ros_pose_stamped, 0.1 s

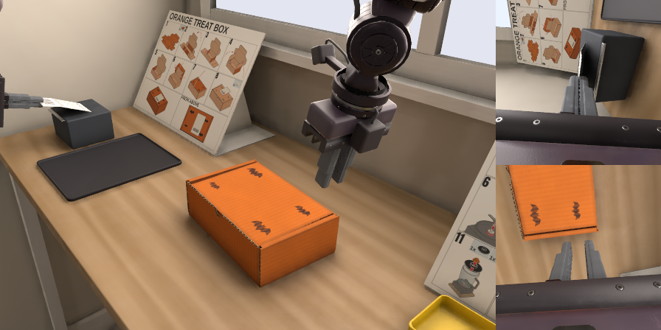R 476 -188 164, 4 25 -97, 99 -14 0, 17. L 277 532 116, 97 -1 -26, -26 0 -97, 0. Base. Camera 38 -542 471, 56 69 -47, 78 -63 0
right_pose: {position: {x: 0.4760, y: -0.1885, z: 0.1643}, orientation: {x: -0.747, y: -0.652, z: -0.099, w: 0.084}}
right_gripper: {position: 0.0165}
left_pose: {position: {x: 0.2775, y: 0.5316, z: 0.1165}, orientation: {x: -0.559, y: 0.563, z: -0.432, w: 0.429}}
left_gripper: {position: 0.0000}
base: {forward: 0.0000, left: 0.0000, turn_left: 0.000}

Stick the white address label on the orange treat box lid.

right_pose: {position: {x: 0.4760, y: -0.1884, z: 0.1643}, orientation: {x: -0.747, y: -0.652, z: -0.098, w: 0.084}}
left_pose: {position: {x: 0.2701, y: 0.5321, z: 0.1457}, orientation: {x: -0.557, y: 0.563, z: -0.433, w: 0.430}}
base: {forward: -0.0001, left: 0.0000, turn_left: 0.000}
